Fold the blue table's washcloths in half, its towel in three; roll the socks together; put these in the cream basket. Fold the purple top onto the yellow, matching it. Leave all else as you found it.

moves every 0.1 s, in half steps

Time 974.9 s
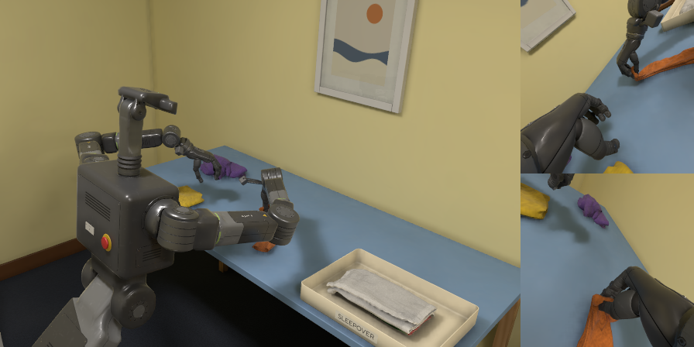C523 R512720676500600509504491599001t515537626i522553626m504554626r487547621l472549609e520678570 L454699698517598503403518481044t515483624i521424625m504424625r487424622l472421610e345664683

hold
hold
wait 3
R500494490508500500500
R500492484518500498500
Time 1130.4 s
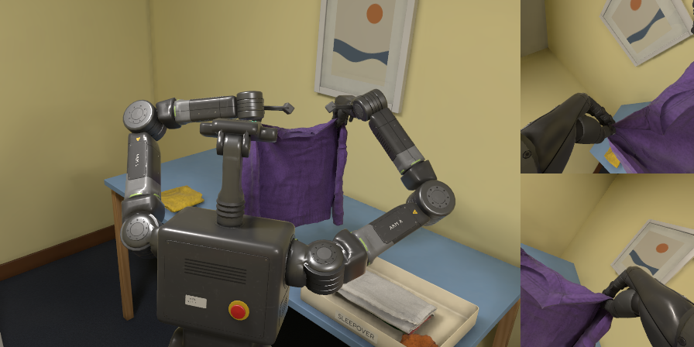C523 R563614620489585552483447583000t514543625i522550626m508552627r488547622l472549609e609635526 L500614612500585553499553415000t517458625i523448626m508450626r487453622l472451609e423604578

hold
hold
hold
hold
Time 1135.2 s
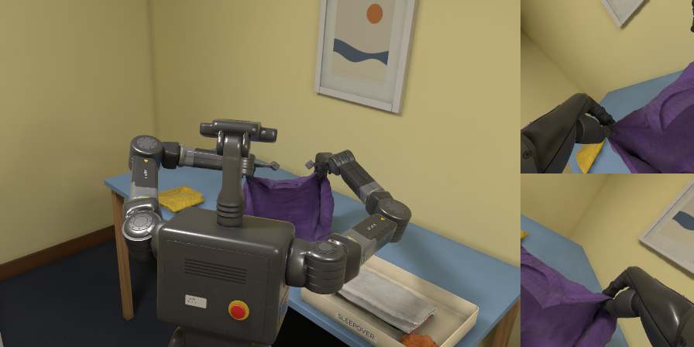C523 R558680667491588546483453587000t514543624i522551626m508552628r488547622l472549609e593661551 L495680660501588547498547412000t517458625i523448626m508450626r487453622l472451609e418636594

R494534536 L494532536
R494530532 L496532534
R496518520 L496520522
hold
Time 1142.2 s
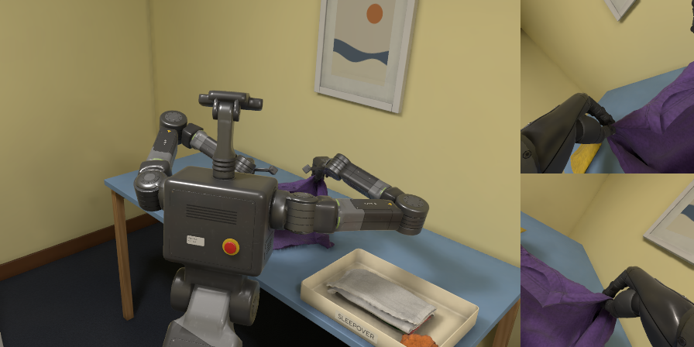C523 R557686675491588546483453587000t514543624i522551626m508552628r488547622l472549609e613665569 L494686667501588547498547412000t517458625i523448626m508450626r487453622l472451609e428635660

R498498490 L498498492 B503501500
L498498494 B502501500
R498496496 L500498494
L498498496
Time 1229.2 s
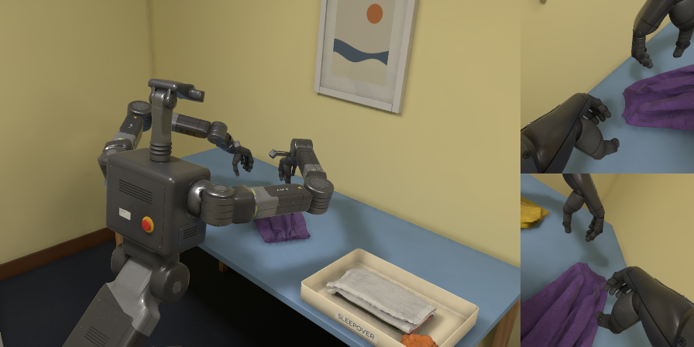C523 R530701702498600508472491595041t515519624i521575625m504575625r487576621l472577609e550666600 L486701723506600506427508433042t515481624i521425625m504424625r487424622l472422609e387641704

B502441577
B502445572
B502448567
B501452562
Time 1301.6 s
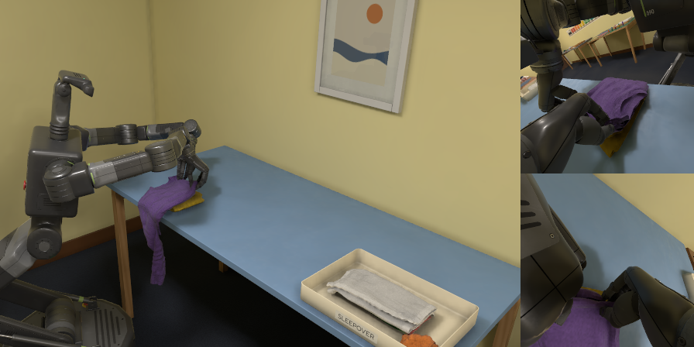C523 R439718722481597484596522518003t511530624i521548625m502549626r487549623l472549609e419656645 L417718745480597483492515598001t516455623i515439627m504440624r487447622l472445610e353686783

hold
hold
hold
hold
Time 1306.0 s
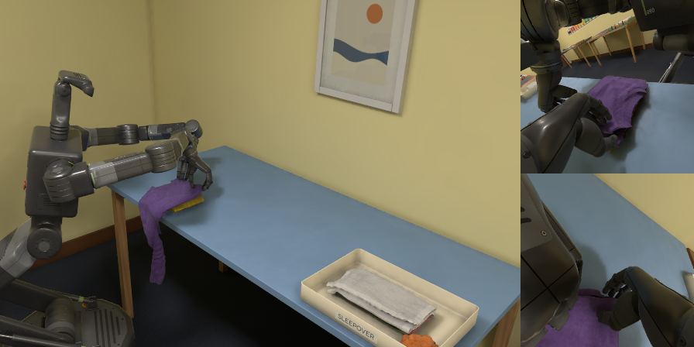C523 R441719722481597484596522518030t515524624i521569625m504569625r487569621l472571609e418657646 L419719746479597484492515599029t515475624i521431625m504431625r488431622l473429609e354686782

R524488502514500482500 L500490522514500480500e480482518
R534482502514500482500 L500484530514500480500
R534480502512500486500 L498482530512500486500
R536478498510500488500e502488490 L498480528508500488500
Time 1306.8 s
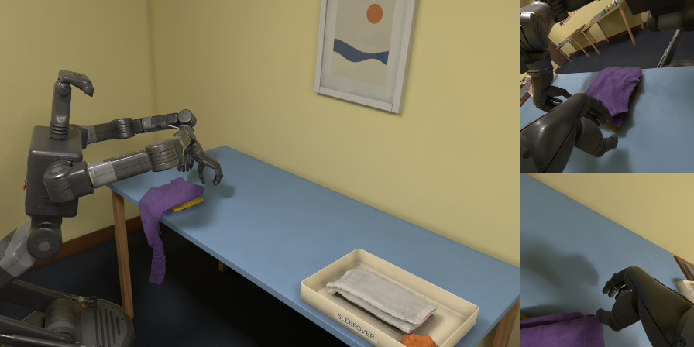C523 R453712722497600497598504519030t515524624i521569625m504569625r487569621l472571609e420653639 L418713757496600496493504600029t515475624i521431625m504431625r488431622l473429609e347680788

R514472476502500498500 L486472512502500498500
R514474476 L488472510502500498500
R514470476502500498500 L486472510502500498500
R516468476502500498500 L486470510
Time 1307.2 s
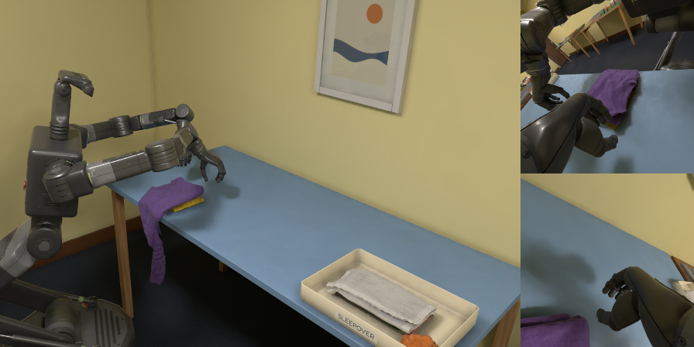C523 R456707717498600498598502519030t515524624i521569625m504569625r487569621l472571609e421651634 L416708760498600497493503600029t515475624i521431625m504431625r488431622l473429609e345678789

R516468474 L486468510502500498500
R514468472502500498500 L486466508
R512468472 L484466506502500498500
R512466472502500498500 L484466506
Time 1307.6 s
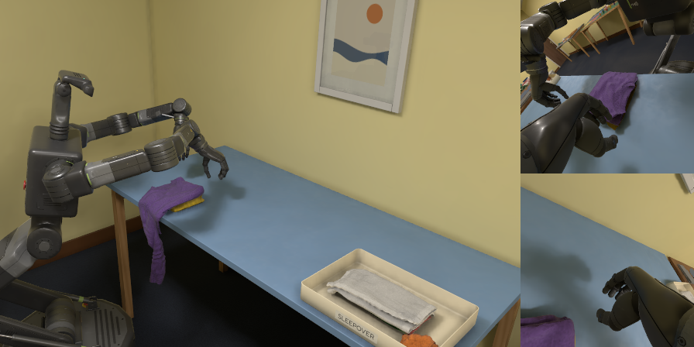C523 R459701713499600499598501519030t515524624i521569625m504569625r487569621l472571609e422649629 L413702762499600498493502600029t515475624i521431625m504431625r488431622l473429609e343676790

R514464472502500498500 L484464504502500498500
R514462472e498480478 L484462504
R512464472500500498500 L486464502
R506476480 L490476500
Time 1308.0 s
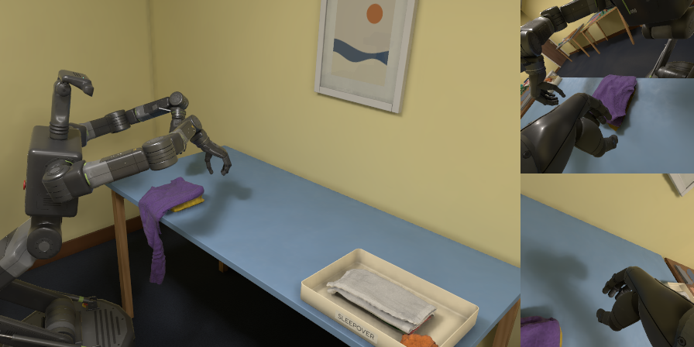C523 R462694707501600500598500519030t515524624i521569625m504569625r487569621l472571609e422645624 L410695763500600499493501600029t515475624i521431625m504431625r488431622l473429609e341673791

hold
hold
hold
B500497503
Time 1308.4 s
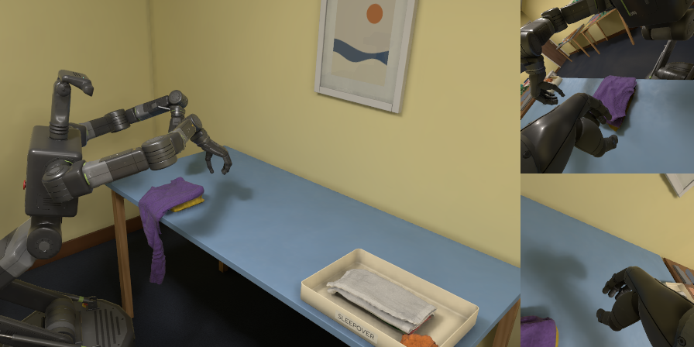C523 R463694707501600499598499519030t515524624i521569625m504569625r487569621l472571609e422644623 L410694763500600499493501600029t515475624i521431625m504431625r488431622l473429609e341673791

B499487514
L498496494502500498500 B499474528
R500496490502500500500 B499461543
B499451553
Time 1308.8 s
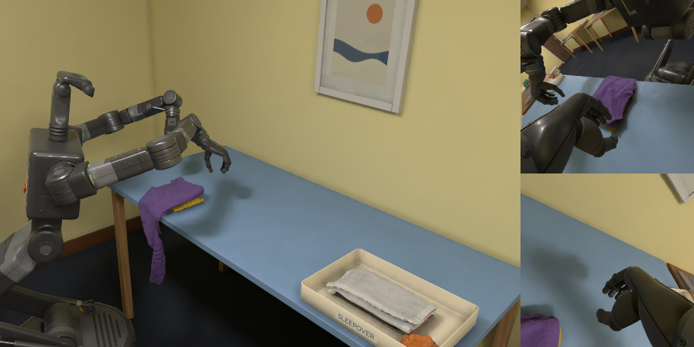C523 R462694709501600500597499526030t515524624i521569625m504569625r487569621l472571609e428644622 L405694761501600499486501599029t515475624i521431625m504431625r488431622l473429609e334673784

B498442562
B499438566
B499439566
L500500502 B499441564
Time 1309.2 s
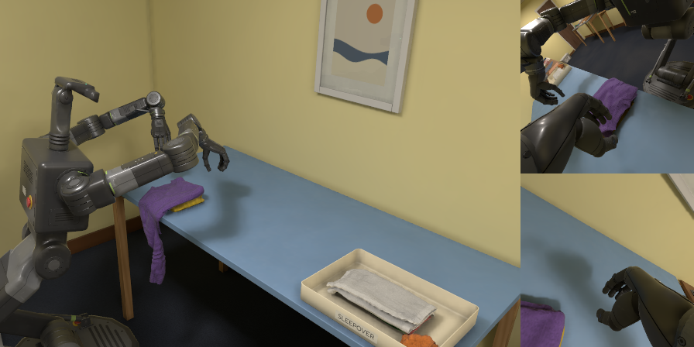C523 R459693712501600500590499545030t515524624i521569625m504569625r487569621l472571609e442644621 L393693752501600500467500594029t515475624i521431625m504431625r488431622l473429609e318673762

B499447558
B499455549
B499467537
B500480523
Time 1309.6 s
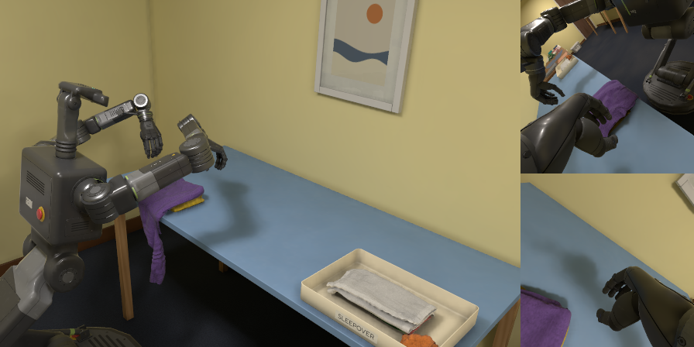C523 R456694715500600500582499558030t515524624i521569625m504569625r487569621l472571609e453644623 L385694745500600500453500588029t515475624i521431625m504431625r488431622l473429609e310673743

B500492509
hold
hold
hold
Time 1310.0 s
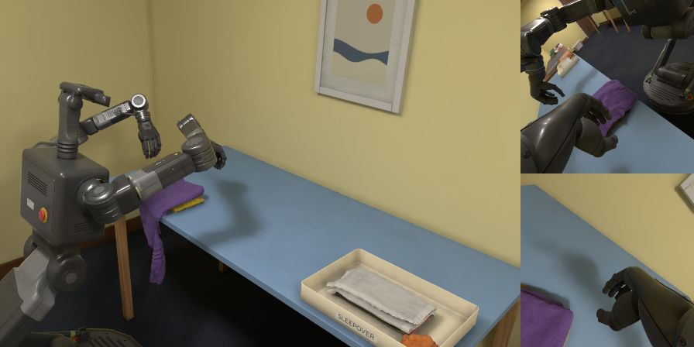C523 R455694716501600500581499559030t515524624i521569625m504569625r487569621l472571609e454644623 L383694745501600500451501587029t515475624i521431625m504431625r488431622l473429609e309673741

hold
hold
hold
hold
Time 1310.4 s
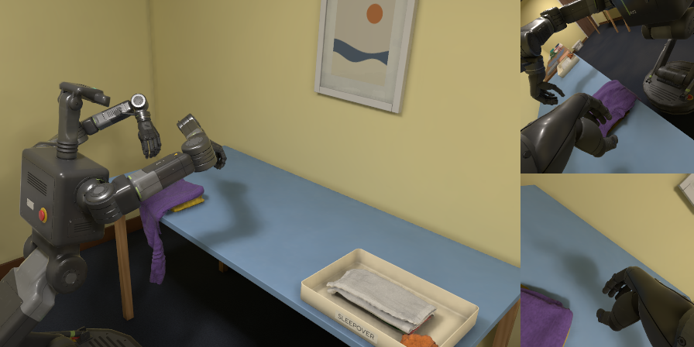C523 R456693716501600500581499559030t515524624i521569625m504569625r487569621l472571609e454644623 L384694745501600500451501587029t515475624i521431625m504431625r488431622l473429609e309673741

R496498498500498500500i500501500r500501500l500502500 L500498498t500501500i500499500m500499500r500499500l500499500
R484498494500488500500 L508498500500494500500
R468500490500474500500 L516498502500490500500
R458500488500468500500 L520498502500486500500
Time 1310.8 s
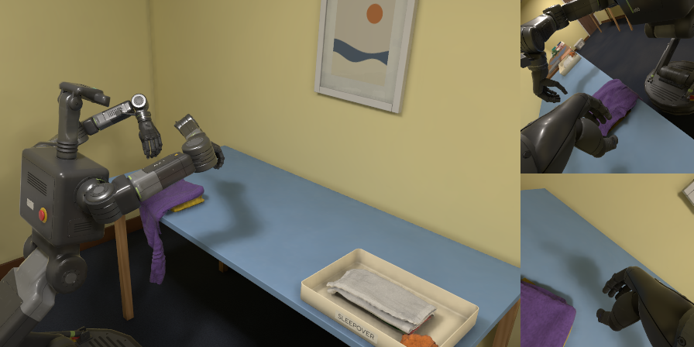C523 R452694715501600500576499565030t515524624i521570625m504569625r487570621l472573609e455645622 L385694745501600499448501586030t515476624i521430625m504430625r488430622l473428609e310673741

R458500490500466500500 L520500502500486500500
R456500490500466500500 L520500504500486500500
R456500490500466500500 L520500504502486500500
R456500490500466502500 L520500504502486500500
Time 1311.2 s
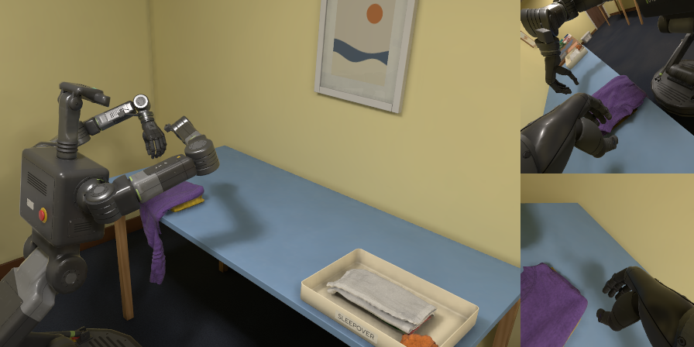C523 R444694714501600500558499581030t515524624i521570625m504569625r487570621l472573609e457646619 L389694747500600500440501580031t515476624i521430625m504430625r488430622l473428609e311673741

R458500490500466502500e506504492 L520498504500486500500
R458500490500466502500e506502490 L520500504500486500500
R456500490500466500500 L520500504500486500500
R456500490500466500500 L520500504502486500500
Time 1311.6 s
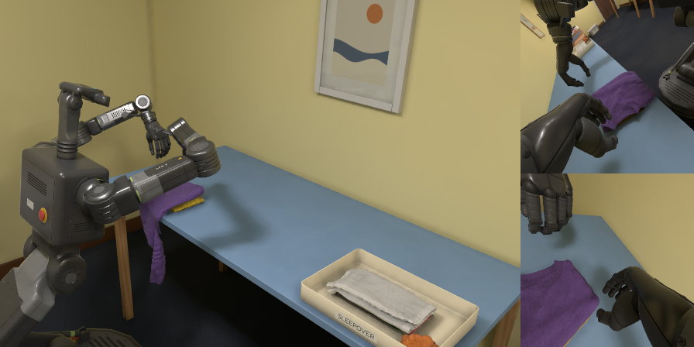C523 R435695712500600500538500593030t515524624i521570625m504569625r487570621l472573609e459646617 L393695748500600500433500574031t515476624i521430625m504430625r488430622l473428609e313673741

R456500490500466500500 L520498504500486500500
R458500490500466500500 L522498504500486500500
R456500490500466502500 L520500502500486500500
R456502490500466502500 L520500502502484500500
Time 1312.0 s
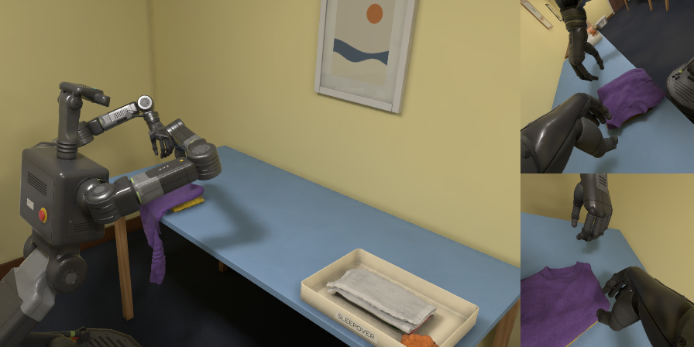C523 R426695711501600500515500599030t515524624i521570625m504569625r487570621l472573609e459648616 L397695749500600499426500567031t515476624i521430625m504430625r488430622l473428609e315673741

R456502490500466500500 L520500504502486500500
R458500490500466500500 L520500504500486500500
R458500490500466500500e500508504 L520500504500486500500
R456500490500466502500e498508508 L520500504500486500500
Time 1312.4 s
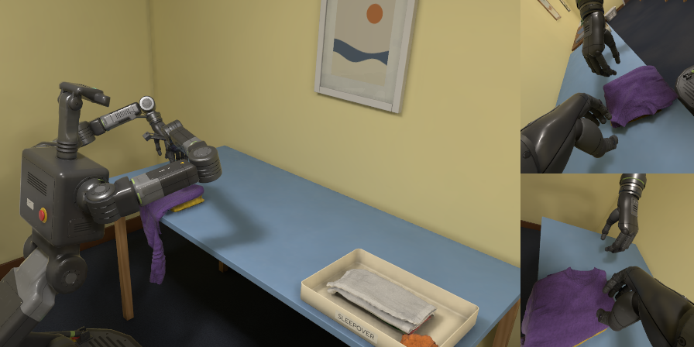C523 R418696709501600500491500600030t515524624i521570625m504569625r487570621l472573609e460651617 L401696751500600500419500559031t515476624i521430625m504430625r488430622l473428609e317673740

R456500490500468500500 L520498504502486500500
R456500490500468500500 L520498504500486500500
R460500490500468500500 L520498504500486498500
R474500492500478502500
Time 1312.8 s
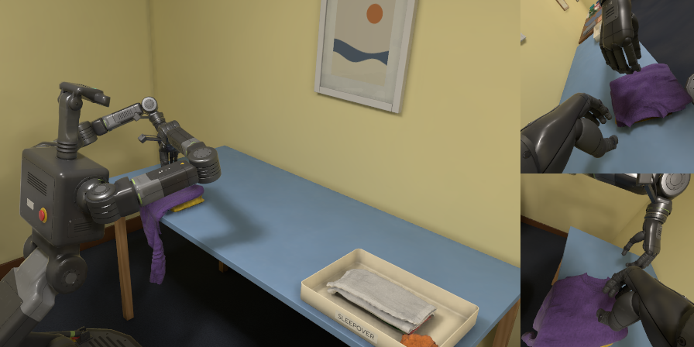C523 R409696708501600500469500595030t515524624i521570625m504569625r487570621l472573609e459653619 L405696752500600500414500551031t515476624i521430625m504430625r488430622l473428609e319672740

L504498498502496500500
hold
L500496496
hold
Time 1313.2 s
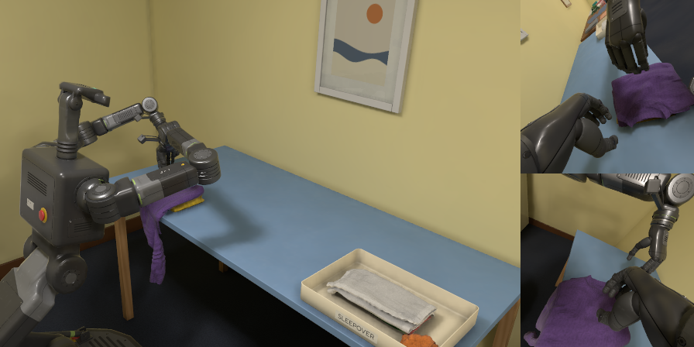C523 R408696708500600500465500594030t515524624i521570625m504569625r487570621l472573609e459654619 L406696752500600500413500550031t515476624i521430625m504430625r488430622l473428609e319672740

hold
R486512516496502494500 L508510496494500494500
R470528532490502490500 L514524492490500490500
R460538544488500486500 L518534492486500488500e500524498
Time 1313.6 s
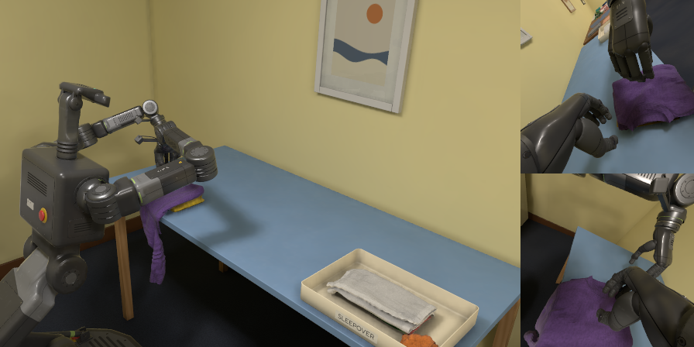C523 R404700712504600495466506594030t515524624i521570625m504569625r487570621l472573609e456653624 L408699751504600496413506549031t515476624i521430625m504430625r488430622l473428609e319675740

R462536544488500486500 L518530492488500488500
R462536540488500486500 L518528492488500486500
R462536540488500488500e440502564 L518530490488500486500
R464536540490500488500e438510562 L518532490488500486500
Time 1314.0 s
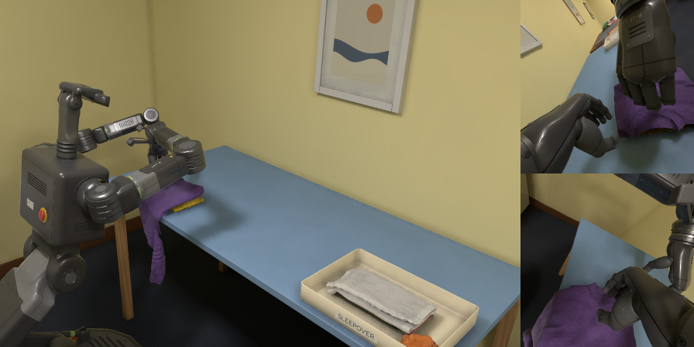C523 R397708720513598486467517593030t515524624i521570625m504569625r487570621l472573609e445653638 L412706750513598487414518548031t515476624i521430625m504430625r488430622l473428609e318680740

R464536542490500488500e436530562 L518532490486500488500
R462538542488500486500e428536562 L520530490486500488500
R464536538488500488500 L518528492488500488500
R476520524494500492500 L512518494
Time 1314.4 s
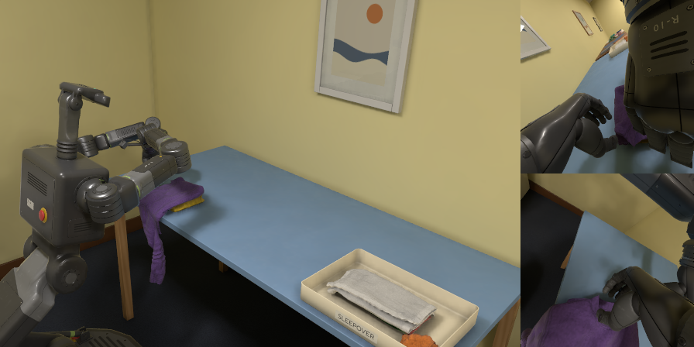C523 R390715729521595478469528591030t515524624i521570625m504569625r487570621l472573609e431659650 L416712748521595478416529546031t515476624i521430625m504430625r488430622l473428609e320686739

R492506508 L502504496498500496500
hold
hold
hold
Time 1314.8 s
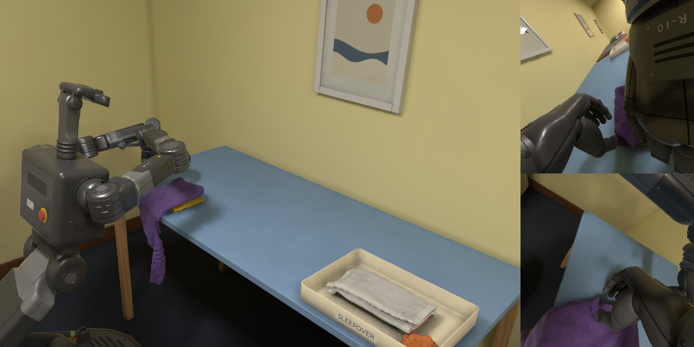C523 R390716729522595479469528591030t515524624i521570625m504569625r487570621l472573609e429659651 L416712748522595478417530546031t515476624i521430625m504430625r488430622l473428609e319687738

R502514494e502520502 L504514494
R504530492e506536502 L506530490
R506540488e508540502 L510540486
R506538490500500500500 L508538486
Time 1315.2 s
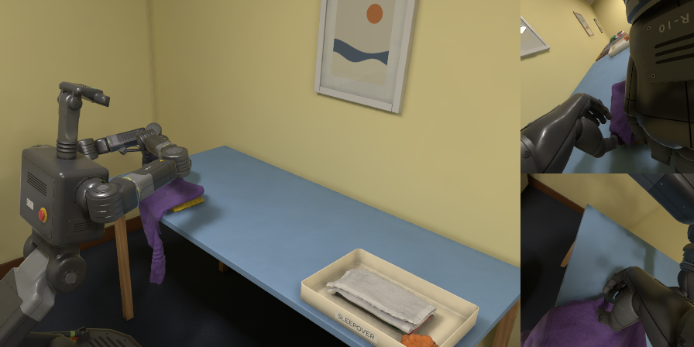C523 R391722728522595478469528591030t515524624i521570625m504569625r487570621l472573609e431664650 L417719747522595478417530546031t515476624i521430625m504430625r488430622l473428609e320689738

R504522492 L506522490
hold
L500498496
hold
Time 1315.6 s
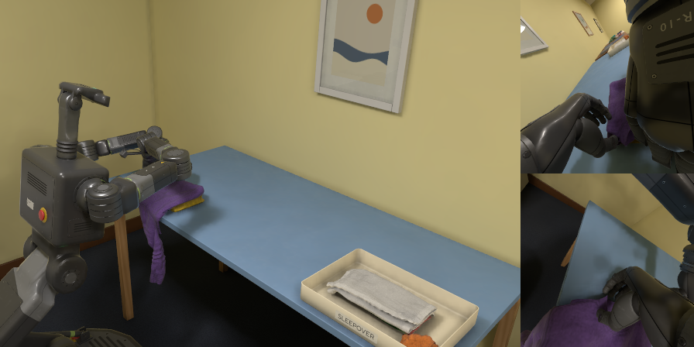C523 R391724728522595478469528591030t515524624i521570625m504569625r487570621l472573609e431666650 L418721746522595478417530546031t515476624i521430625m504430625r488430622l473428609e320691737

hold
R500498498t500504500i500495500m500495500r500496500l500495500 Lt500496500i500504500m500505500r500506500l500505500
hold
Rt500504500i500495500m500495500r500496500l501495500 Lt500496500m500505500r500506500l500505500
Rt500504500i500495500m500495500r500496500l501495500 Lt500496500i500504500m500505500r500506500l500504500
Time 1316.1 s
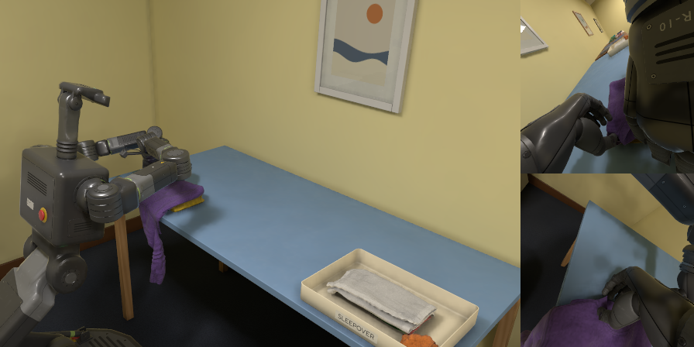C523 R391724728522595478469528591022t515528624i521565625m504565625r487567621l472568609e431666650 L418721746522595478417530546023t515472624i521434625m504435625r488435622l473433609e320691737

Ri500495500m500495500r500496500l500495500 Lm500505500r500506500l500504500
Rt500504500i500495500m500495500r500496500l500495500 Lt500497500i500504500m500505500r500506500l500504500
Rt500504500i500495500m500495500r500496500l500495500 Lt500496500i500504500m500505500r500506500l500504500
Rt500504500i500495500m500495500r500496500l500495500 Li500504500m500505500r500506500l500504500
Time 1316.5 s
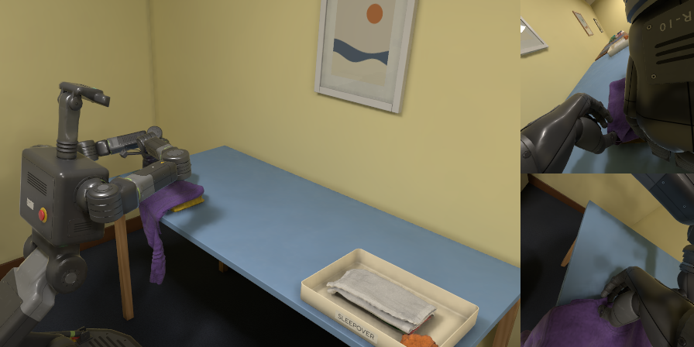C523 R391724728522595478469528591012t515532624i521559626m504559625r487562621l472562609e431666650 L418721746522595478417530546014t515469624i521438625m504441625r488443622l472438609e320691737

Rt500504500i500494500m500495500r500496500l500495500 Lt500496500i500504500m500505500r500506500l500504500
Rt500504500i500494500m500495500r500496500l500495500 Lt500496500i500504500m500505500r500506499l500504500
Rt500504500i500494500m500495500r500496500l500495500 Lt500496500i500504500m500505500r500506499l500504500
Rt500504500i500494499m500495500r500495500l500495500 Lt500496500i500504500m500505500r500505500l500504500
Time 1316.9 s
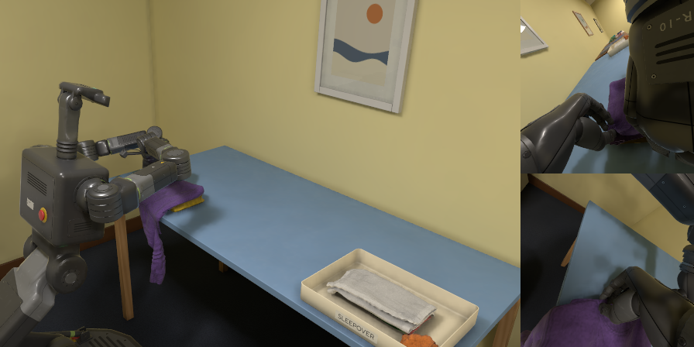C523 R391724728522595478469528591002t515536624i521553626m504553626r487557621l472555609e431666650 L418721746522595478417530546004t515464624i521443625m504447626r487450621l472443609e320691737

Rt500505500i500494499m500494500r500495500l500495500 Lt500496500i500504500m500506500l500504500
Rt500506500r500495500l500495500 Lt500495500i500505500l500504500
Rt500507499m500496499r500495500 Lt500494500i500505500l500505500
Rt502514495i499492497m500495497r500495500 Lt500493500i500506500l500505500
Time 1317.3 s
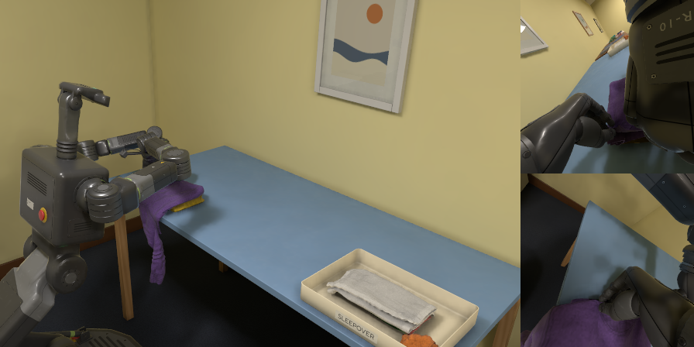C523 R391724728522595478469528591000t514536626i521549625m504550627r487551621l472550609e431666650 L418721746522595478417530546000t515463625i521446626m504450627r487453622l472448609e320691737

Rt503526489i498486494m501491495 Lt500497499i500507498
Rt505536483i497481491m501489494 Lt501485495i499508497m501506497
Lt502473489i499512495m501509495
Lt504464483i498513493m501511494
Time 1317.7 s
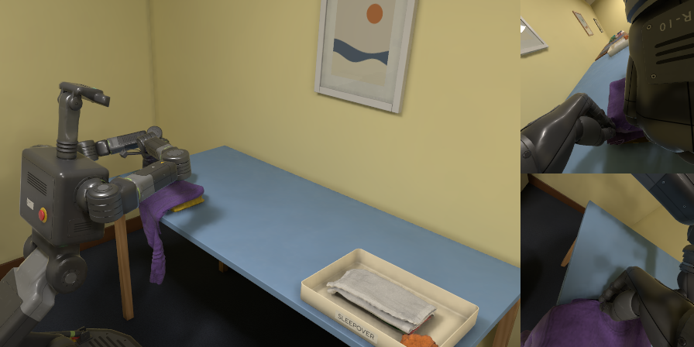C523 R391724728522595478469528591000t514538625i522548625m502548626r487547621l472549609e431666650 L418721746522595478417530546000t515461625i521454624m504451627r488453622l472451609e320691737

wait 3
Lt505477487
Li496514493
hold
hold
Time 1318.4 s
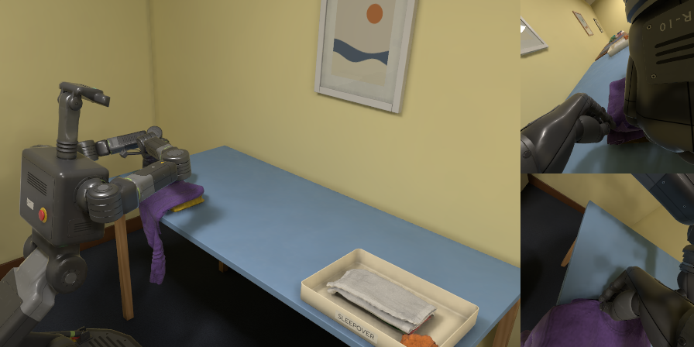C523 R391724728522595478469528591000t514538625i522549625m502548626r487547621l472549609e431666650 L418721746522595478417530546000t513448621i522452625m503454625r488453622l472451609e320691737

hold
Li497515493
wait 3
R504480492 L504478494502500502500
R510462488502500502500 L508460490504500504500
R512448484504500504500 L510448486
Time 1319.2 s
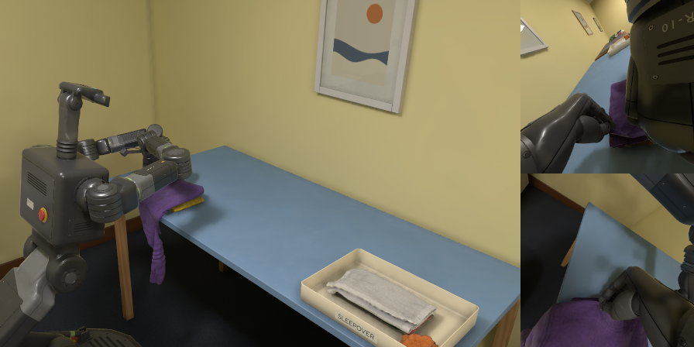C523 R392721727522595479469527591000t514539625i522549625m502548626r487547621l472549609e433664649 L419718745521595479416529547000t513448621i522452625m502454625r488453622l472451609e321689738

R512452484504500504500 L510454486504500504500
R506468488 L506468490
hold
Lt502507503i499500500m502497500r500496500l500496500
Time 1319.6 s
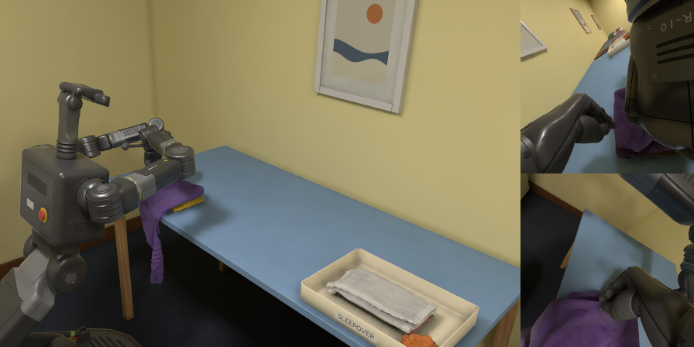C523 R394715725520596481468525591000t514539625i522549625m502548626r487547621l472549609e436662647 L420712744519596481416526547000t513448621i522452625m502454625r488453622l472451609e322686738

R500498498
Li499500500
Lt501504500i500502499m500499499
Lt500505501m500499500
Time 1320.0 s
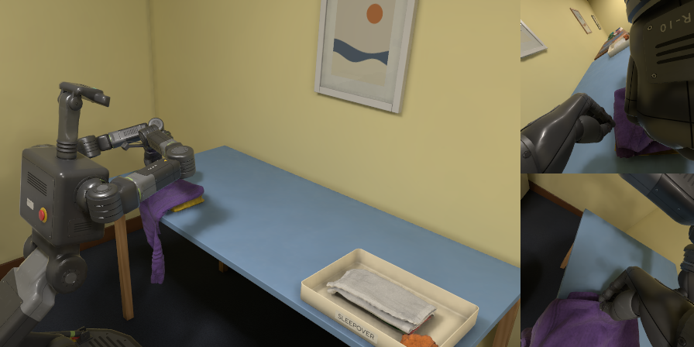C523 R394715725520596480468525591000t514539625i522549625m502548626r487547621l472549609e436662647 L420712744519596480416526547000t514449622i522448626m504451625r488449622l472448609e322686738

R500498498 Lt500507501i500501500m499498500
Lt499506501i500501500
Li500501500
Lt499505500m500498501
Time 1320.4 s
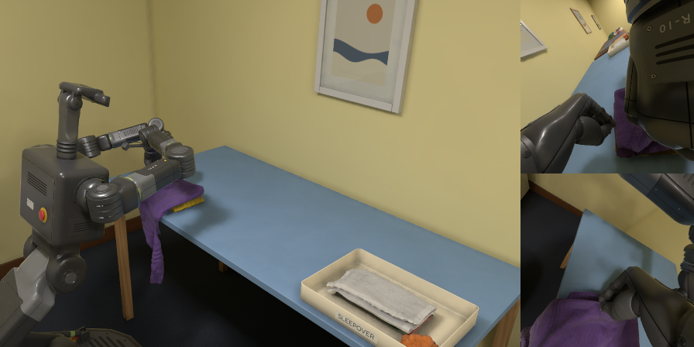C523 R394715725520596480468525591000t514539625i522549625m502548626r487547621l472549609e436662647 L420712744519596480416526547000t514450620i523449626m503452624r487449622l472448609e322686738

Li501500500
Lt498505500
Li501499500m499497501
Lt498505501
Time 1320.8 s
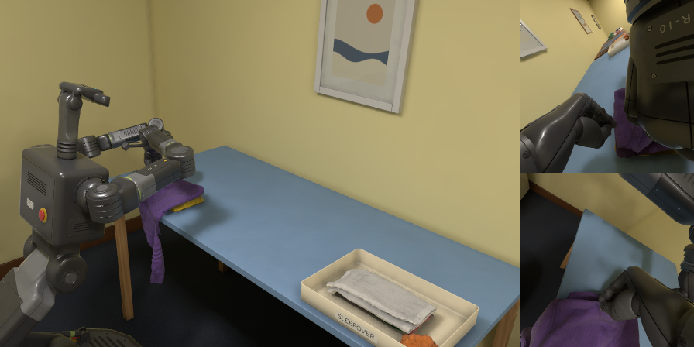C523 R394715725520596480468525591000t514539625i522549625m502548626r487547621l472549609e436662647 L420712744519596480416526547000t514452619i524450626m503452624r487449622l472448609e322686738

Lt497505501i501497501
hold
hold
Lt497505501
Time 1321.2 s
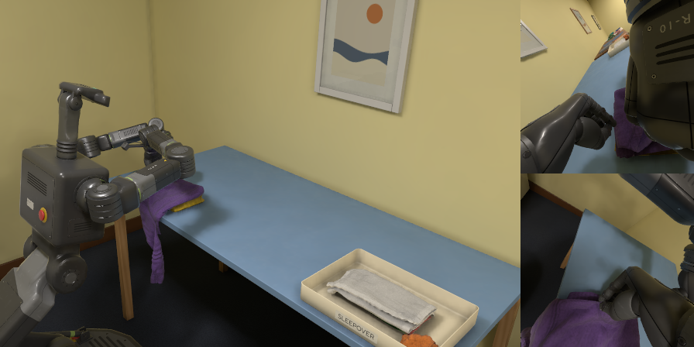C523 R394715725520596480468525591000t514539625i522549625m502548626r487547621l472549609e436662647 L420712744519596480416526547000t514452619i525448626m503452624r487449622l472448609e322686738

hold
hold
Lm500499501
L500498498m500499501r500498500l500498500
L500500498502500500500t498511502i500494501m499492501r500492500l499492501
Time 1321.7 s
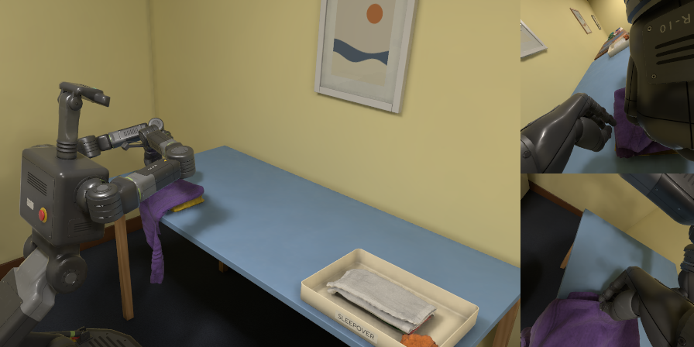C523 R394715725520596480468525591000t514539625i522549625m502548626r487547621l472549609e436662647 L420712744519596480416526547000t512456620i525447626m502449626r487449622l472447609e322686738

L498504498502500502500t498522502i499484501m500482501r500482500l499486501
L498506498504500502500t500523502i498480500m500479501l500484500
L498506498i499489499m500489500r500490500
L498504498502500502500t502506501i498490499m501494499r500493500l501491499
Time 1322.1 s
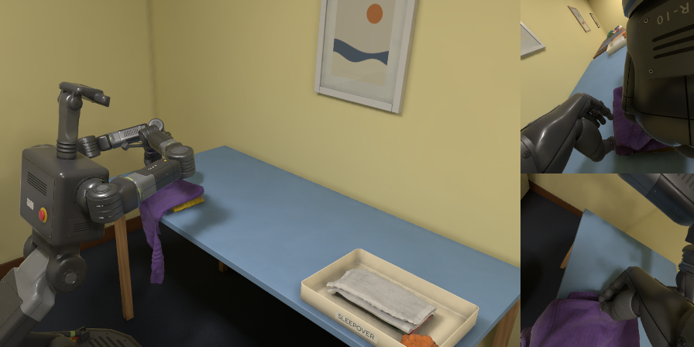C523 R394715725520596480468525591000t514539625i522549625m502548626r487547621l472549609e436662647 L420713744518597482416525548034t511479622i523431627m502429627r487432622l472431609e322687738

L496504498502500502500t502501501i499497499
L498504498502500502500
L498504498504500502500t502499501i499500499m501499499
L498504498
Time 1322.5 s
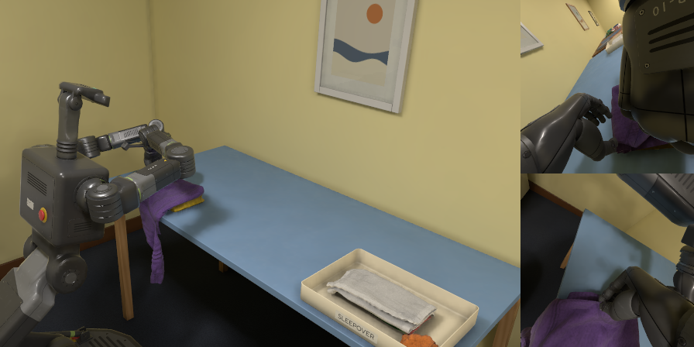C523 R394715725520596480468525591000t514539625i522549625m502548626r487547621l472549609e436662647 L419715744517597484415523548037t513480623i522428626m503428626r487427622l472426609e322687738

L498504498502500502500m501500500
hold
hold
Lt501499501i500501500
hold
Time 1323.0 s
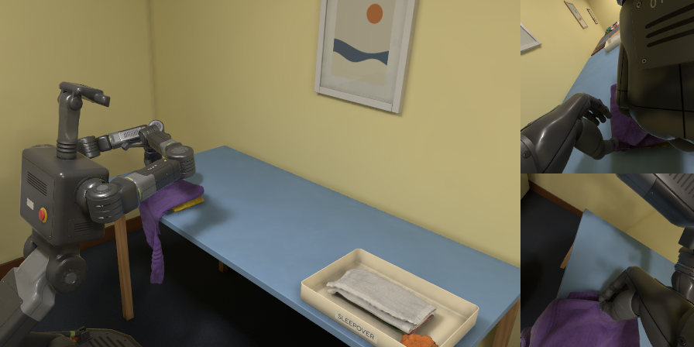C523 R394715725520596480468525591000t514539625i522549625m502548626r487547621l472549609e436662647 L419715745516597484415522548036t514479624i521428626m504428626r487427622l472426609e322687738

L500498498
L498510498502500502500
L498526496504500504500
L498536494506500506500e504504500
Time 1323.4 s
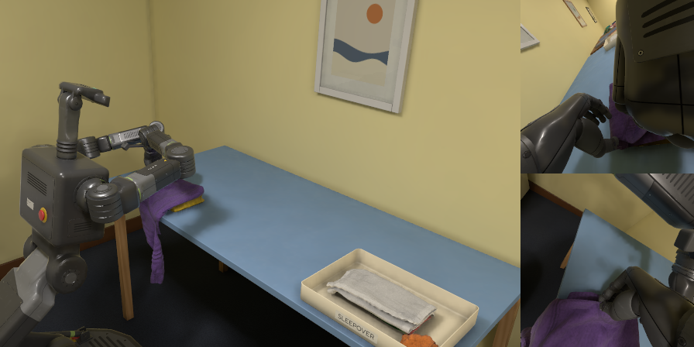C523 R394715725520596480468525591000t514539625i522549625m502548626r487547621l472549609e436662647 L419718745515598485415520548035t515478625i521428625m504428626r487427622l472426609e322688738

L500536494506500506500
L500522498
hold
hold
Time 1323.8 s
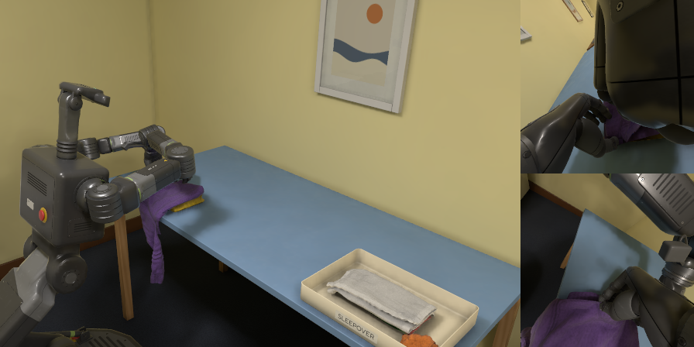C523 R394715725520596480468525591000t514539625i522549625m502548626r487547621l472549609e436662647 L418723745512599488414517549035t515478625i521428625m504428626r487427622l472426609e322688738

hold
L498498498t500495500i500505500m500505500r500505500l500505500
Lt500494500m500506500r500506500l500506500
L496498498i500506500m500506500r500506500
Lt500495500i500506500m500506500r500506500l501505500
